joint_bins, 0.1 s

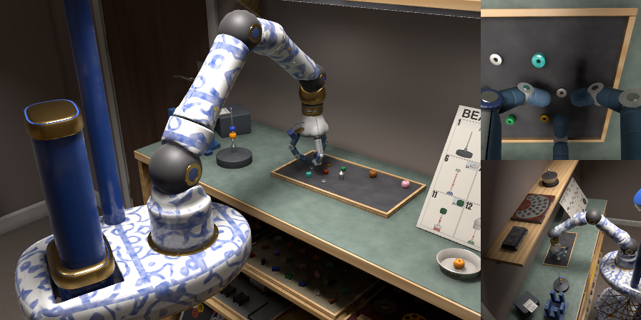R joints -25 38 -3 91 2 52 -58, 529 201 33, 0 0 -100, 18 98 0, 27, tips 0 -21 132, 18 10 132, -19 10 132. Torso joints 553. Base. Camera -231 -987 694, 37 83 -42, 90 -43 -5

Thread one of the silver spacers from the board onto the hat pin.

128 130 128 129 128 124 128 41 128 127 129 130 129 130 126 129 129 128 128 128 128
